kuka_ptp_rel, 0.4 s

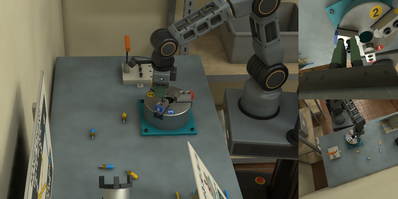R joints -24 11 104 0 65 26, 440 167 152, 0 0 -100, -4 -100 0, 12. Torso joints 442. Base. Camera 469 1470 1162, 0 -78 -63, -100 -4 5

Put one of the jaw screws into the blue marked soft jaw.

PTP_REL {A1 -0.12, A2 0.55, A3 0.70, A4 -0.19, A5 -1.07, A6 0.39}
GRIP(0.0)
